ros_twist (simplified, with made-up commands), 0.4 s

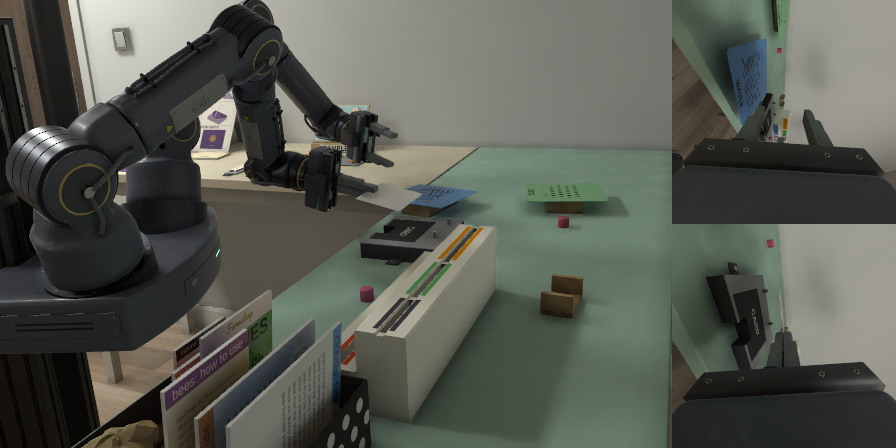R 450 141 99, 91 -37 -19, 18 -7 98, 0. L 486 424 120, 64 -74 -20, 17 -12 98, 56. Base. Camera 496 -1013 390, -9 95 -29, 99 8 -7

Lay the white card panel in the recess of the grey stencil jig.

right_twist: {linear: {x: 0.031, y: -0.011, z: -0.071}, angular: {x: 0.00, y: 0.00, z: 0.00}}
right_gripper: {position: 0.000}
left_twist: {linear: {x: 0.000, y: 0.000, z: 0.000}, angular: {x: 0.00, y: 0.00, z: 0.00}}
left_gripper: {position: 0.056}
cmd_vel: {linear: {x: 0.000, y: 0.000}, angular: {z: 0.000}}
